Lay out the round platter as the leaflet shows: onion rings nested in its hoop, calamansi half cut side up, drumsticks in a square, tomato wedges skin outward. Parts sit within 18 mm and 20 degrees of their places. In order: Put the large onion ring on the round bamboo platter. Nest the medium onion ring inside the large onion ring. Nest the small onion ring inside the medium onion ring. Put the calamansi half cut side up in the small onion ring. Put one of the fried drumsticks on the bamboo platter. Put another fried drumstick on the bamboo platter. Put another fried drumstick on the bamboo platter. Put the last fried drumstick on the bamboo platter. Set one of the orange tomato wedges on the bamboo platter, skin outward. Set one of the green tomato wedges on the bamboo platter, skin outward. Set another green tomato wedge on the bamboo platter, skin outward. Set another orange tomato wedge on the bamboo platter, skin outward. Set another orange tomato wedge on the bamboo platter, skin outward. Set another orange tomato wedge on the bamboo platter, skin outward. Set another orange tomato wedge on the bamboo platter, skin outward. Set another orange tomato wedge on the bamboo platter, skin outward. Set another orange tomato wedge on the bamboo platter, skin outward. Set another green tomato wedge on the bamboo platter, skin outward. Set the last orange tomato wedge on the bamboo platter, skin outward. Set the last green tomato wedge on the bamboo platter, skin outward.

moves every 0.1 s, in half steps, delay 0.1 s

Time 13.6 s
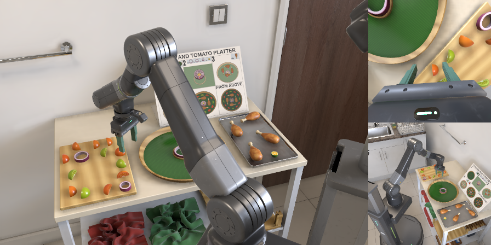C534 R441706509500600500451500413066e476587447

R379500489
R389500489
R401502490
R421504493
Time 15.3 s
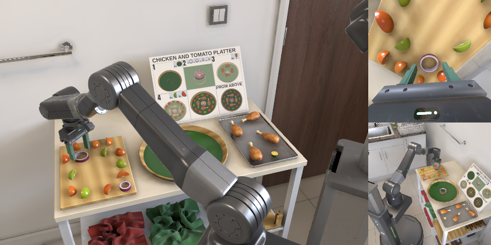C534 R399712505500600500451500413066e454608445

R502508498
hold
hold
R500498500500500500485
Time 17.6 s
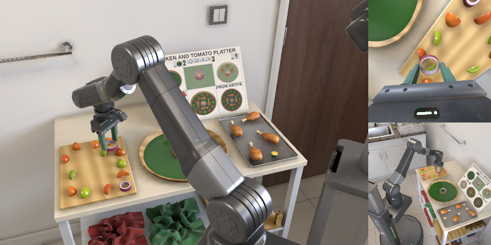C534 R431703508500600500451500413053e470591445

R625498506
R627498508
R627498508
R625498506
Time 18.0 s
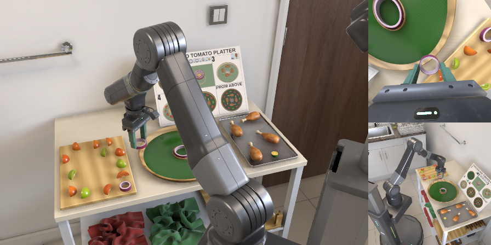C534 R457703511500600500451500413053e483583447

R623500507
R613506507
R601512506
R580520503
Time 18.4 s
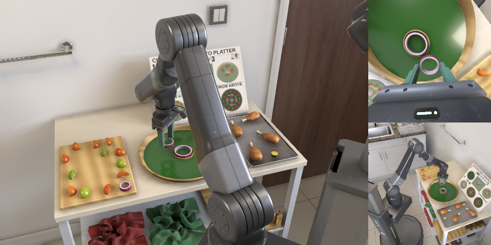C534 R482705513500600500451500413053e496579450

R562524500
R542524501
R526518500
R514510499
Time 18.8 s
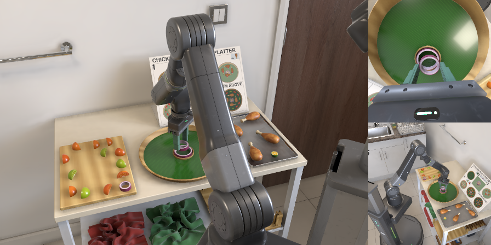C534 R494710514500600500451500413053e502580454

R508504498
hold
hold
hold
R496502500
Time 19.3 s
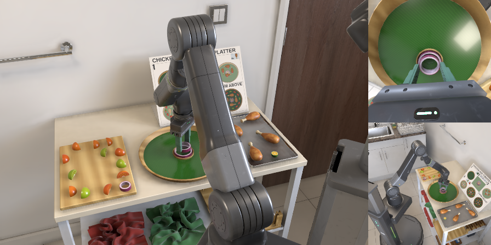C534 R496711514500600500451500413053e502580455

R494508500
R496514500
R500516498
R502514498
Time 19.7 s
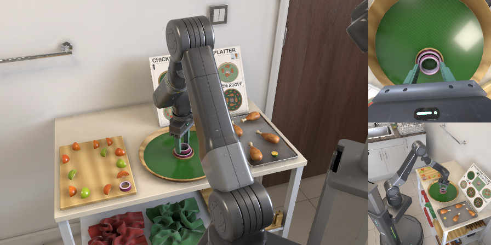C534 R495713515500600500451500413053e501582457

R502510498500500500509
R500506498
R500502498
hold
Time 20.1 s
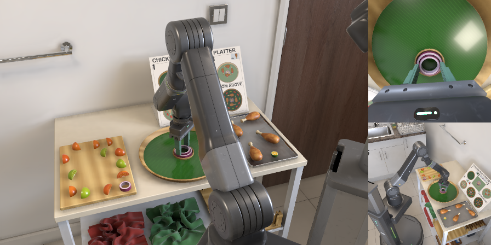C534 R495716515500600500451500413053e501583458

hold
hold
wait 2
R500488498
R500476496
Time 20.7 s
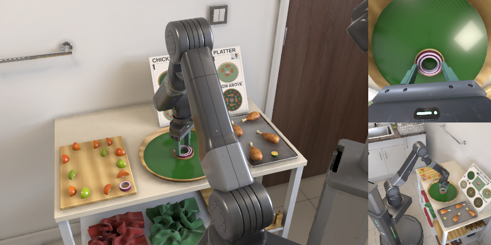C534 R495715515500600500451500413062e501583458

R493464488
R485460481500500500489
R468464466
R451472449
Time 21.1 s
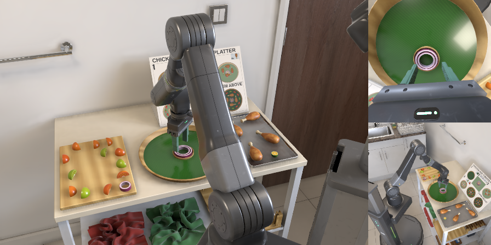C534 R493708512500600500451500413062e501579454

R432484430
R419492417
R414498411
R412498411
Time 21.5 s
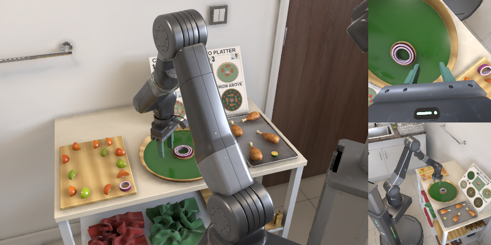C534 R478705497501600500451500413051e495574443

R412498411
R415498413
R423500419
R430504428
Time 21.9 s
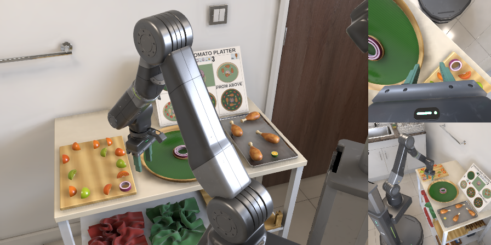C534 R459705478501600500451501413051e487572432

R444506441
R457508455
R472506470
R483504481
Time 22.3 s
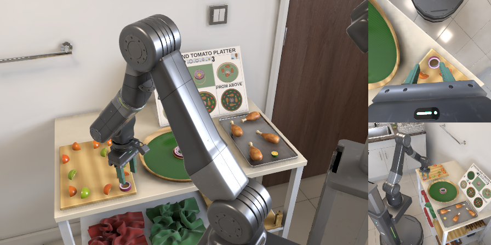C534 R448707466501600500451500413051e480572424

R491502491
R496500494
hold
hold
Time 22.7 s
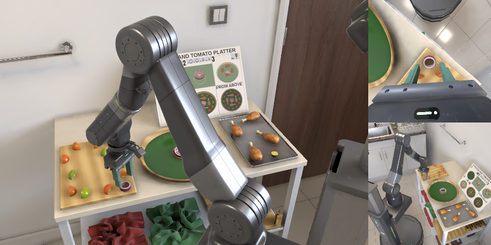C534 R446708464500600500451500413051e478572423

hold
R500510500
R500522500
R500530498
R500528498
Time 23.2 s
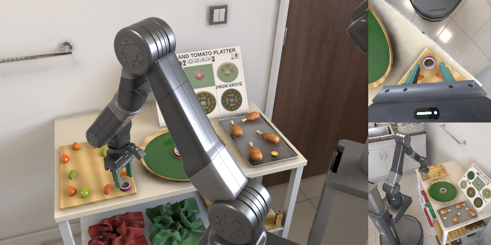C534 R446710465500600500451500413051e477574424

R500518498
R502508500
hold
hold
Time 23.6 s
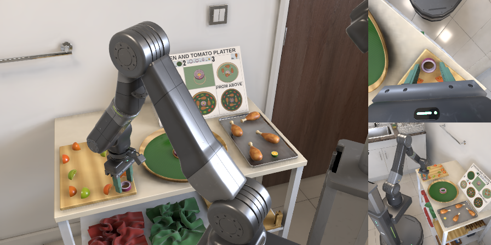C534 R446714464500600500451500413051e474576426

R500498498500500500484
hold
hold
hold
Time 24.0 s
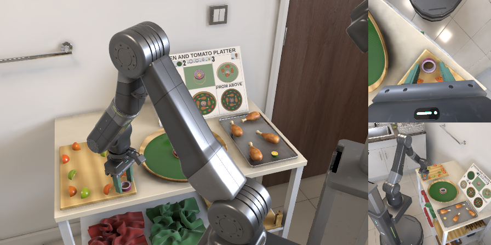C534 R446714464500600500451500413051e474576426

hold
hold
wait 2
R502478500
R502458500
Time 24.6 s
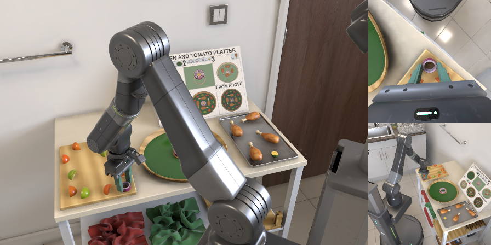C534 R446714464500600500451500413038e474576426

R508454506
R519464515
R536472532
R551478547
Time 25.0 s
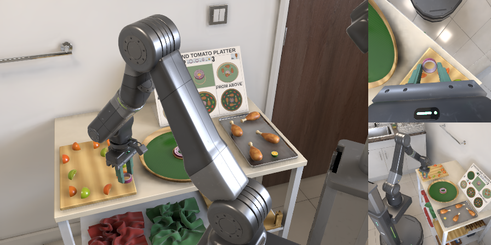C534 R448705467500600500451500413038e480572424

R570488566
R585494579502500500500
R591498587
R591498587
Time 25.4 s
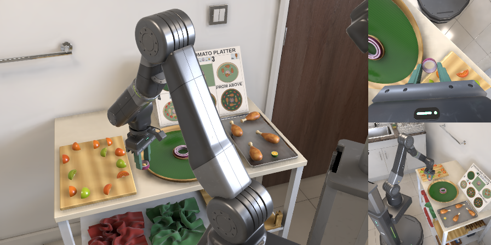C534 R464703482500600500451500413038e488571431

R591500587
R589500585
R583506577
R572512568
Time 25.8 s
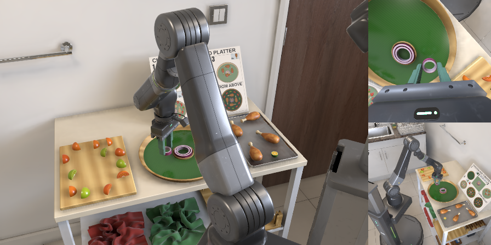C534 R482703501500600500451500413038e496573442

R559522555
R545526543
R530524528
R519516515
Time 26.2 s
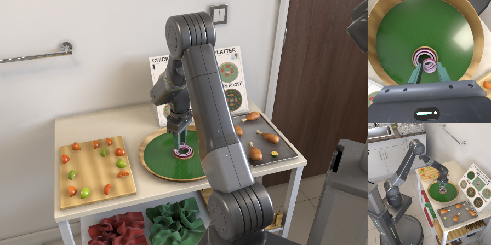C534 R494708512500600500451500413038e501578452

R510508507
R506504504
hold
hold
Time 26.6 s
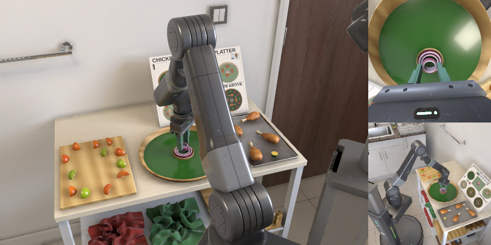C534 R496711514500600500451500413038e502580455

hold
R498504496
R498510496
R498516498
R500516498
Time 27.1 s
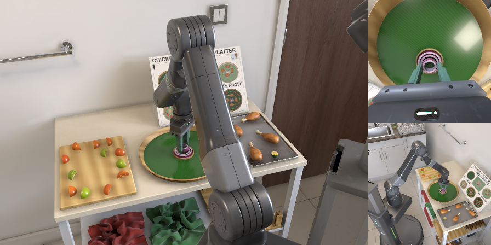C534 R495712514500600500451500413038e502581456

R500514498
R500510498500500500510
R500506498500500500509
R502502498
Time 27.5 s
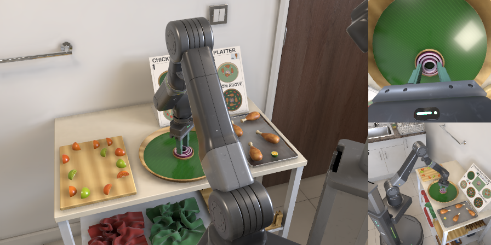C534 R495715514500600500451500413038e501583458

R502500498
hold
hold
hold
hold
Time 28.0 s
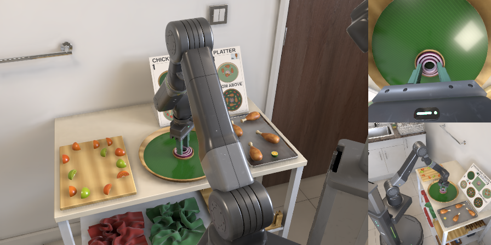C534 R495716514500600500451500413038e501583458

hold
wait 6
R500486496
R502474496
R512464495
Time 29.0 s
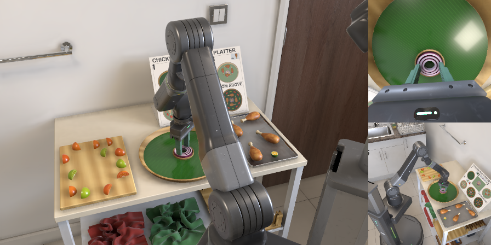C534 R495715514500600500451500413047e501583458

R526462496500500500489
R550464495500502500500
R574472490500504500500
R601482486500504500500
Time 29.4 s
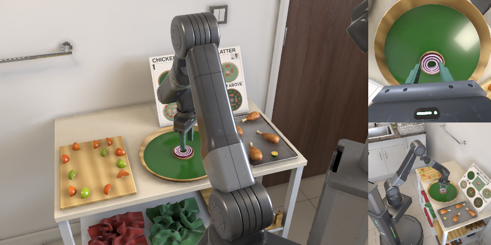C534 R501708514500600500451500413047e506578454

R621492485500504500500
R631498484500504500500
R631500484500504500500
R629498484500504498500
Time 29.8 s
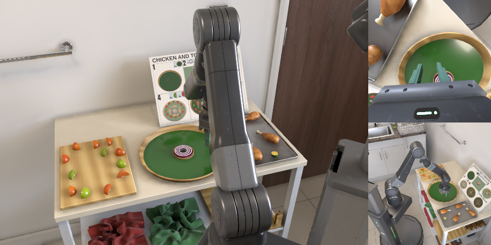C534 R525705512499600500448500415036e519575453

R629498486500504498500
R631498486500504498500
R629500486500504498500
R617502487500504498500
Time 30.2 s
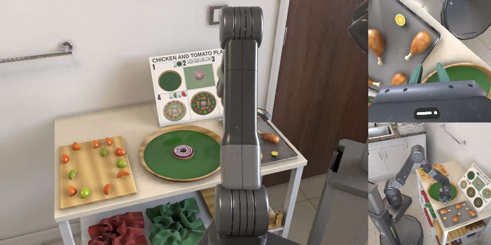C534 R553705509499600500445500416036e534575454

R603504488500504498500
R583506489500504498500
R566506492
R544504495
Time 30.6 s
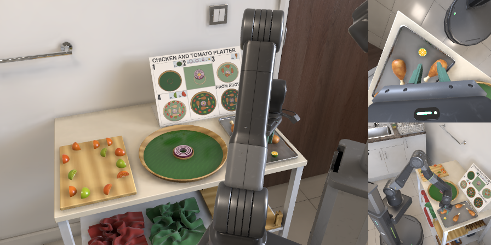C534 R576706507500600500443500418036e546577455

R526504496500502500500
R514502497
hold
hold
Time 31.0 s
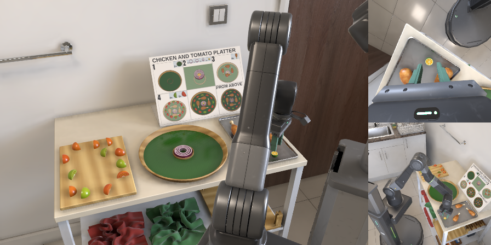C534 R583708507499600500442499418036e550579456

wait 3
R498500500
R496500500
hold
hold
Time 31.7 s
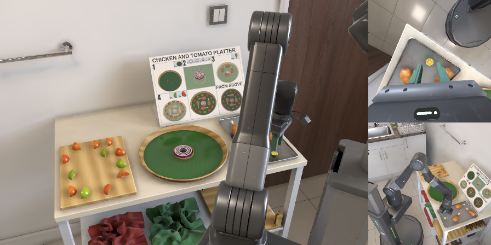C534 R583708507500600500442500418036e550579456

hold
R498518498
R496536500
R496540500
R498532500
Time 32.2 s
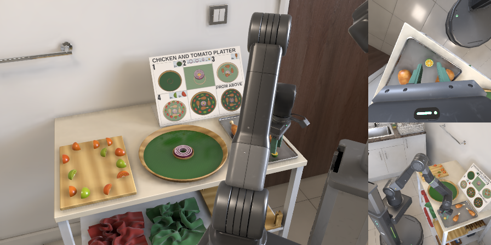C534 R582711507500600500442500418036e550581458

R498518498
R500508498
hold
hold
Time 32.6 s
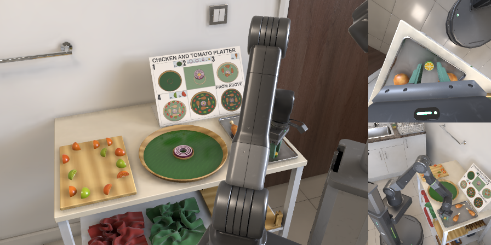C534 R582716507500600500442500418036e551583461

R498498498502500500485
hold
hold
hold
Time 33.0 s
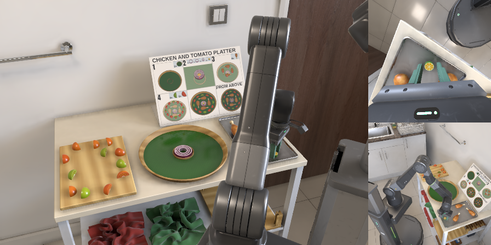C534 R582716507500600501442500418036e551583461

hold
hold
hold
hold
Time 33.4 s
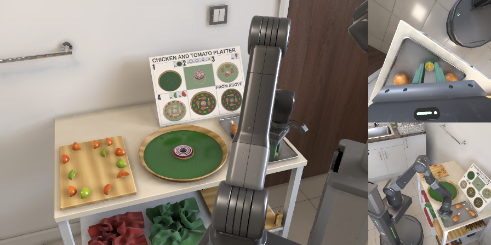C534 R582716507500600501442500418024e551583461

R500500500500500500496
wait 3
R498478498
R496458498
R488448499
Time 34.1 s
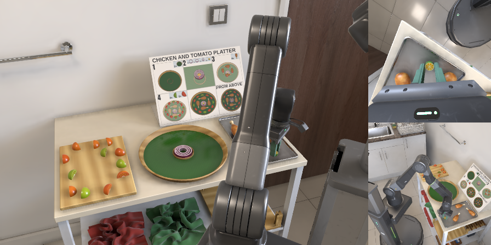C534 R582713507500600501442500419024e551582460

R476452501
R452460503
R426468504
R398480508
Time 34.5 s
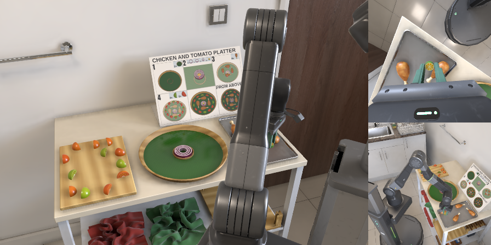C534 R575704508500600501442500418024e546577454

R378492511
R368498512
R368500512500500500500
R370500512
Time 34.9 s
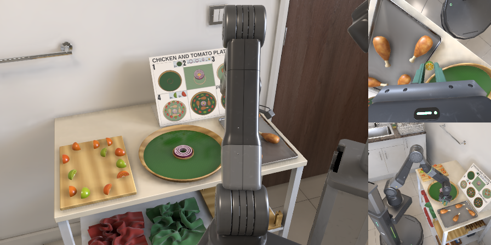C534 R549702510500600500442501418024e533573452

R370500512
R370498512
R372500512
R382506511
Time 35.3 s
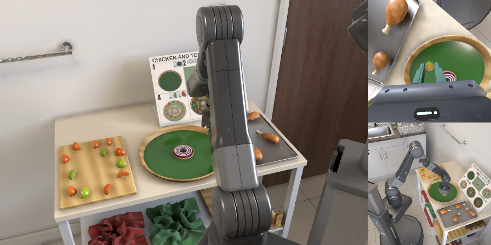C534 R522702512501600500442501419024e519574451

R394514510
R416522507
R436526504
R458522503
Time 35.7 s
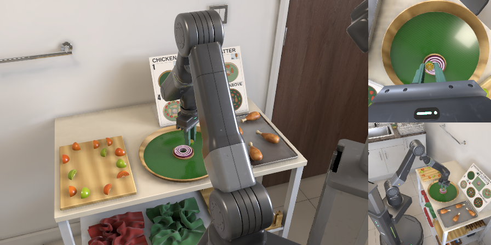C534 R501706514501600500442500418024e507577453

R472518502
R486510501
R494504498
hold
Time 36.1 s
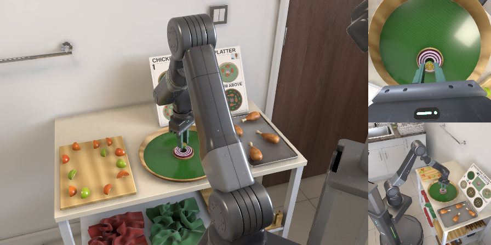C534 R495710515500600500442500419024e502580455

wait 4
R502498496
hold
R502498498
hold
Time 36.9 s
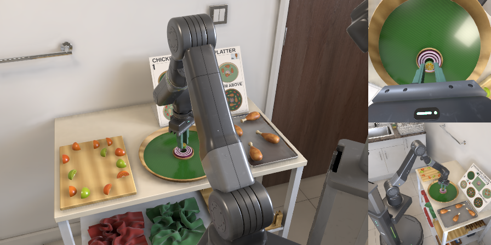C534 R495710514500600500442500418024e502580455

hold
R500506498
R500516498
R500520498
R500518498
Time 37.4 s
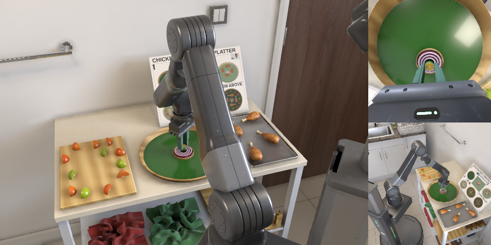C534 R495712514500600500442500418024e502581456

R500514498
R500510498500500500510
R500506498500500500508
hold
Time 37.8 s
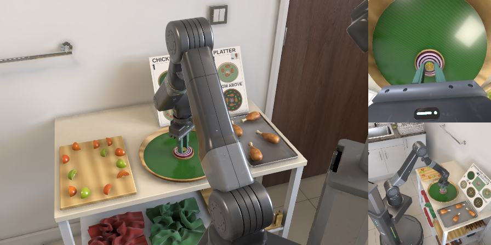C534 R495715514500600500442500418024e501583458

R502500498
hold
hold
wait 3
R500486498
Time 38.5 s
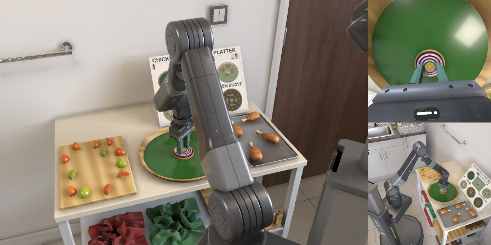C534 R495716514500600500442500418032e501583458

R502474498
R510462503500504500500
R525460511500508500522
R547464523500516500500
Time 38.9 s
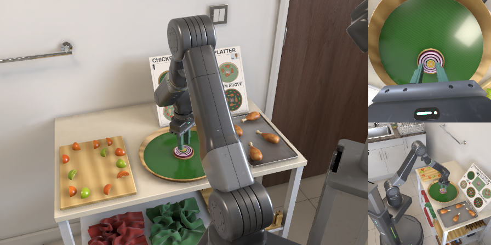C534 R497710515500600500441500420032e502581456

R570472532500526500500
R595484546500536500500
R614492557500542500500
R624498561500544500500
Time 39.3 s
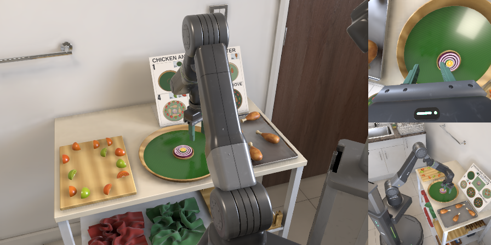C534 R513705524500600500425500434054e511580458

R624498561500544500500
R614500555500540500500
R599502548502536498500
R579506539502530498500
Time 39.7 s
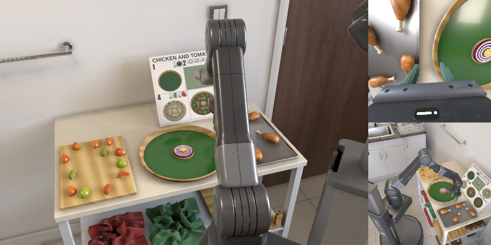C534 R538706537499600499408499460054e524586467

R560506530500522500500
R541506520500516500500
R527504510502510498500
R512502505
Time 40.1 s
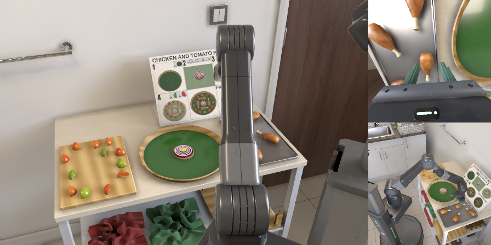C534 R550707544499600500403499475054e532592472

R506500502500502500500
hold
hold
hold
